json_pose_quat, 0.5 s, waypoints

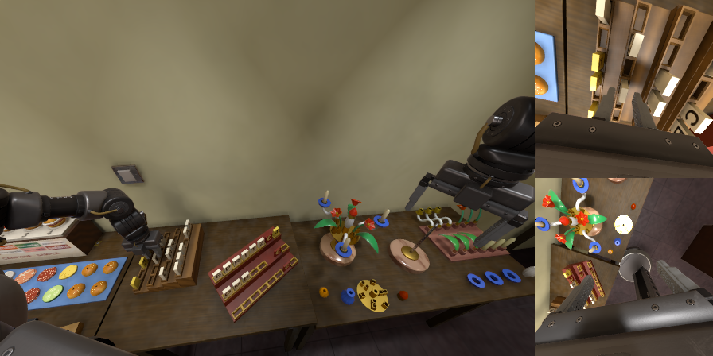R 450 -290 467, 0 0 -100, -59 -80 0, 110. L 388 539 97, 0 0 -100, 36 -93 0, 31. Camera 134 19 774, 76 17 -62, 22 -97 0
{"right": {"position": [0.450, -0.290, 0.467], "rotation": [0.001, -0.950, 0.313, 0.000], "gripper": 0.110}, "left": {"position": [0.388, 0.539, 0.097], "rotation": [0.001, -0.983, -0.181, -0.001], "gripper": 0.031}}

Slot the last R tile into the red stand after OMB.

{"left": {"position": [0.388, 0.539, 0.076], "rotation": [-0.002, -0.984, -0.177, 0.000]}}
